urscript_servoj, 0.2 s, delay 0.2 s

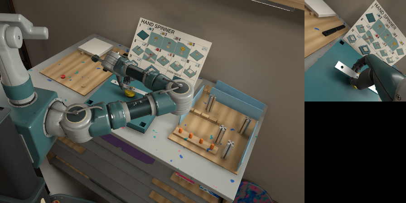R joints 102 61 -99 129 57 -86 84, 486 -192 937, -1 -5 -100, 96 -26 1, 18, tips 15 28 125, 23 61 126, 7 62 125, -10 43 56, -22 42 51. Torso joints 612. Base. Camera -406 -443 1708, 72 9 -68, 20 -98 9
servoj([1.7735, 1.0688, -1.7265, 2.2508, 1.0028, -1.4944, 1.4633])
rq_move(207)
set_thumb([0.015, 0.028, 0.125])
set_index([0.023, 0.061, 0.126])
set_middle([0.007, 0.062, 0.125])
set_ring([-0.010, 0.043, 0.056])
set_little([-0.022, 0.042, 0.051])
set_torso([0.612])
set_base([0.000, 0.000, 0.0000])

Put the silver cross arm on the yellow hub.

servoj([1.7677, 1.0641, -1.7285, 2.2496, 0.9973, -1.4976, 1.4754])
rq_move(247)
set_thumb([0.017, 0.045, 0.120])
set_index([0.022, 0.052, 0.123])
set_middle([0.006, 0.054, 0.122])
set_ring([-0.011, 0.043, 0.056])
set_base([0.000, 0.000, 0.0001])
